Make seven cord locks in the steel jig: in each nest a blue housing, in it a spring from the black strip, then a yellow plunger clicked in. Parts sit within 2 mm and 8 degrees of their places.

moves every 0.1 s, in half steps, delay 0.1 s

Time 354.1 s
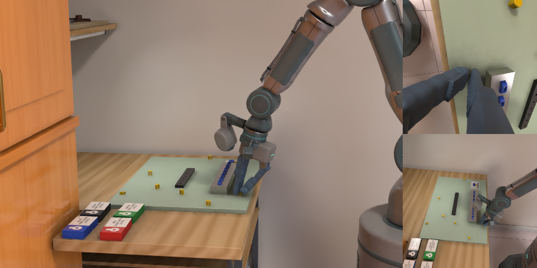C513 R519634675477596512415474545005e591500644

R502490499493500486500
R504492499494500489519
R504494499
R504492499499500498522
R504482499
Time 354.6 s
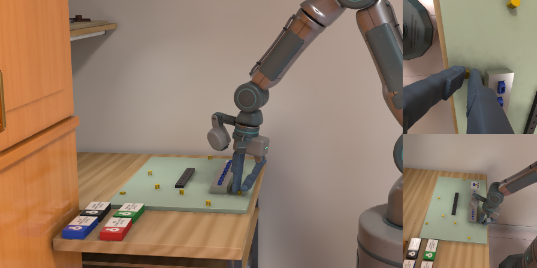C513 R519633675487599506412485546019e589501645

R502482499
hold
R500496500
hold
hold
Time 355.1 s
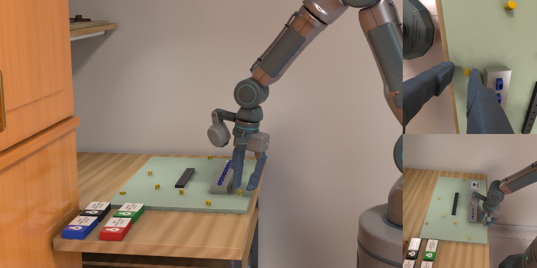C513 R519631675487599506412486546027e590500644

R497486516496510499500
R492474537489522500500
R486466560484536497500
R481466571480542499500
R482470568480542499500
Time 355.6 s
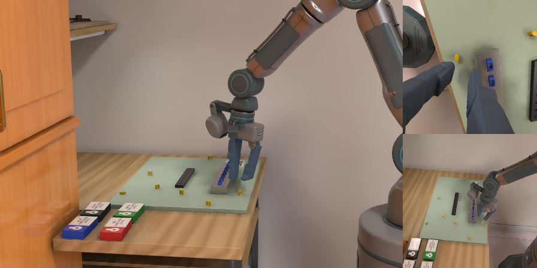C513 R516625684489599500423492563027e590501648

R487478558485536499500
R489486540489524500500
R494494524494514500500
R498496511497508499500
hold
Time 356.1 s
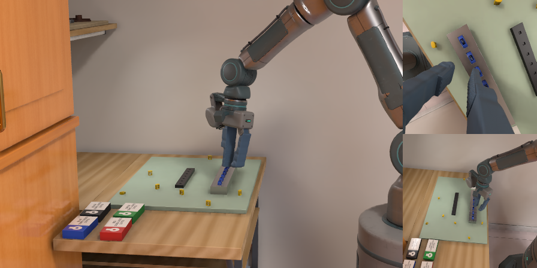C513 R513622696489599491440501580027e586505657

hold
hold
hold
R496498495495504515493
R489498493486508531500
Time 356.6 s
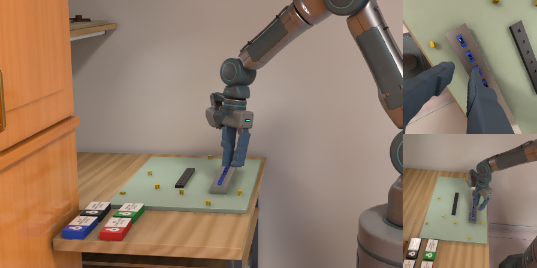C513 R512622695486598489441500581026e587505657

R485498495478512544500
R481498494472516553500
R479500495472518557500
R479502495470520560500
R477504495469520562500
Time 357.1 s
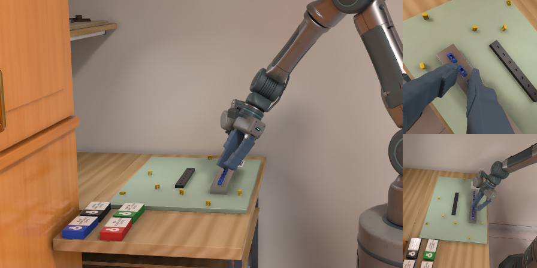C513 R508622694446581475453496588020e592504662

R478502497468520565500
R481502500472518559500
R486502503477516549500
R489502500485512535500
R495502498489506523500
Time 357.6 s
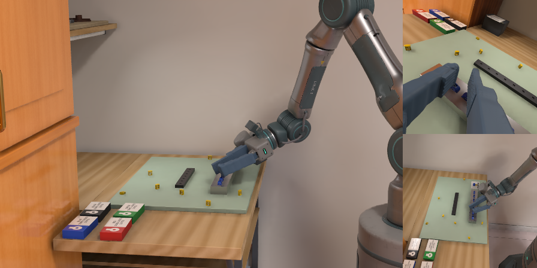C513 R503624694412538471469500595020e588513678

hold
hold
hold
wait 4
R499498496
hold
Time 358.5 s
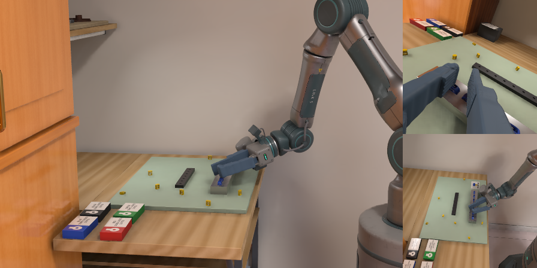C513 R503624694409531471470501595020e585517682

hold
hold
R501500497501502502500
R501502497
R501502497
hold
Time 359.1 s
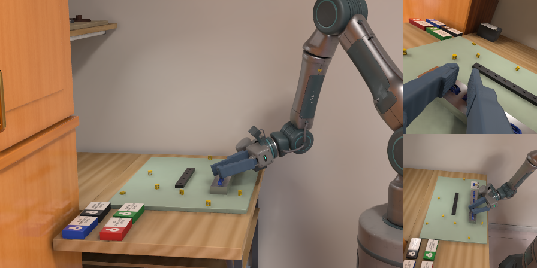C513 R502625694409530472471501596020e585518683

R501500497500500500493
hold
hold
R500500500
R502500499502500499507
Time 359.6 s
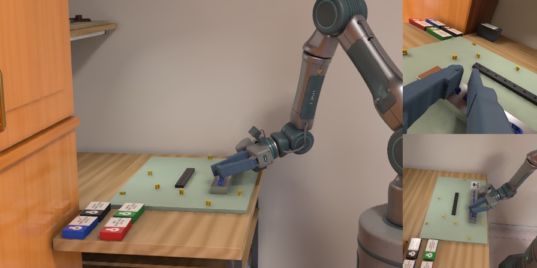C513 R502625694409530472471501596013e585518683

hold
hold
hold
R501500496500500500493
hold
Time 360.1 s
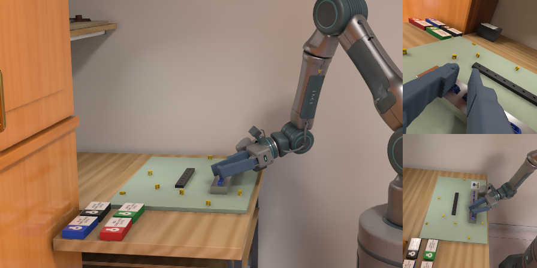C513 R502625694409530472471501596020e585518683

hold
hold
R500500500500500500507
hold
hold
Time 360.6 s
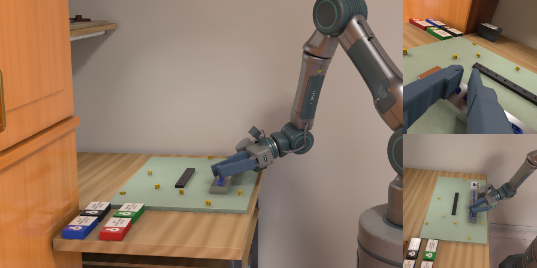C513 R502625694409530472471501596013e585518683

hold
R501500496502500499493
hold
hold
hold
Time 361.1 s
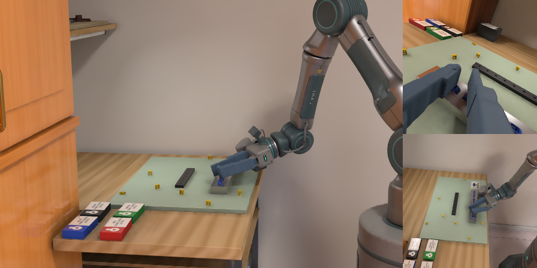C513 R502625694409530472471501596013e585518683

R502500499500500500507
hold
hold
hold
R501500496
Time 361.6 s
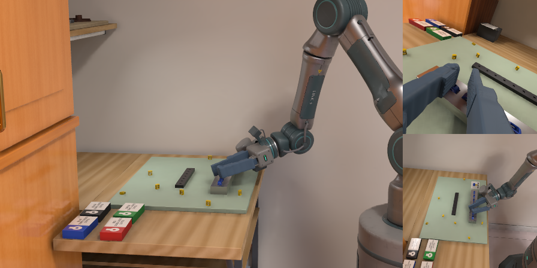C513 R502625694409530472471501596019e585518683

R501498496
R501494496
R501486496
R500480494
R497486474
R495496455
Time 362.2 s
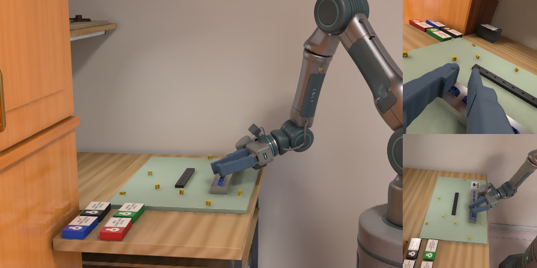C513 R502622693409531472471501596020e586516680

R495506455
R498508471
R499506485
hold
hold
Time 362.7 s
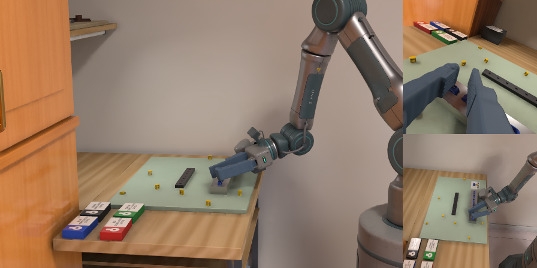C513 R501624686409531472471501596020e583516678

hold
R502500499
R502504499
R502504499
R502500499502502499493
hold
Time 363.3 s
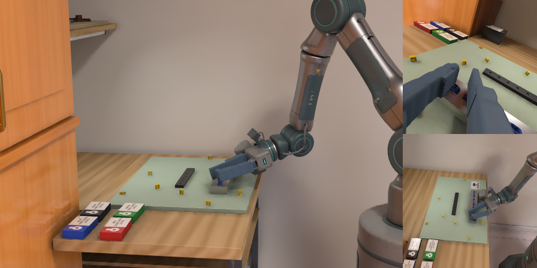C513 R501625686409531472471501596020e583516679

R501500497
hold
R501500497500500500507
hold
hold
